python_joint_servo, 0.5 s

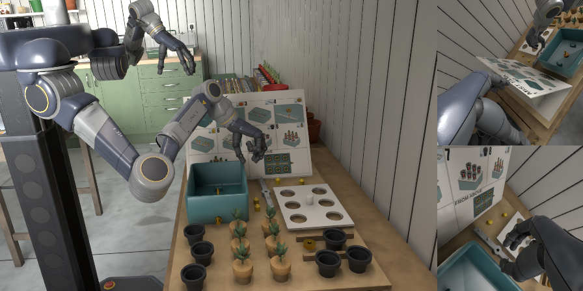R joints 20 54 -66 95 24 -88 39, 533 -39 133, 1 -9 -100, 97 24 -1, 21, tips 15 29 123, 24 64 125, 6 65 125, -10 40 65, -21 39 59. L joints 87 94 -36 130 114 -93 29, 300 227 362, 0 0 -100, -92 40 0, 96, tips 15 12 123, 21 -106 124, 4 -106 125, -13 -107 122, -28 -104 102. Torso joints 561. Base. Camera 477 -1002 560, -3 93 -37, 100 1 -6
right.servo_j([0.342, 0.943, -1.156, 1.655, 0.420, -1.538, 0.683])
right.gripper.move(0.021)
right.move_thumb(0.015, 0.029, 0.123)
right.move_index(0.024, 0.064, 0.125)
right.move_middle(0.006, 0.065, 0.125)
right.move_ring(-0.010, 0.040, 0.065)
right.move_little(-0.021, 0.039, 0.059)
left.servo_j([1.522, 1.649, -0.622, 2.262, 1.988, -1.631, 0.507])
left.gripper.move(0.096)
left.move_thumb(0.015, 0.012, 0.123)
left.move_index(0.021, -0.106, 0.124)
left.move_middle(0.004, -0.106, 0.125)
left.move_ring(-0.013, -0.107, 0.122)
left.move_little(-0.028, -0.104, 0.102)
torso.move(0.561)
base.move(0.000, 0.000, 0.000)

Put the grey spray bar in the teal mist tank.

right.servo_j([0.193, 0.979, -1.142, 1.472, 0.320, -1.554, 0.831])
right.gripper.move(0.024)
right.move_thumb(0.015, 0.027, 0.124)
right.move_index(0.024, 0.066, 0.125)
right.move_middle(0.006, 0.066, 0.125)
right.move_ring(-0.010, 0.040, 0.066)
right.move_little(-0.021, 0.040, 0.060)
